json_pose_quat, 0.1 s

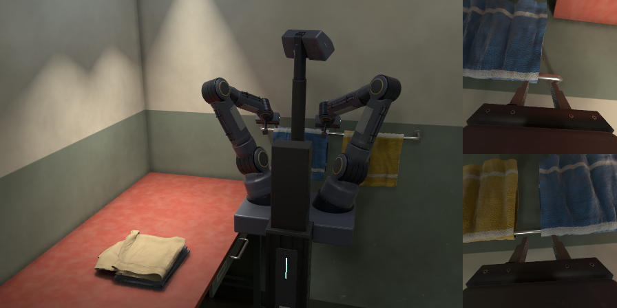R 439 -79 1191, 82 0 -58, -1 100 0, 47. L 437 202 1192, 82 0 -58, -1 100 0, 46. Base. Camera -1693 -241 1768, 91 28 -32, 29 -96 -2
{"right": {"position": [0.439, -0.079, 1.191], "rotation": [0.461, -0.003, 0.887, 0.000], "gripper": 0.047}, "left": {"position": [0.437, 0.202, 1.192], "rotation": [0.460, -0.004, 0.888, 0.000], "gripper": 0.046}, "base": [0.000, 0.000, 0.000]}

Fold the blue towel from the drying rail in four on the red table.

{"right": {"position": [0.442, -0.078, 1.191], "rotation": [0.457, -0.003, 0.890, 0.001]}, "left": {"position": [0.441, 0.201, 1.192], "rotation": [0.456, 0.001, 0.890, -0.001]}}
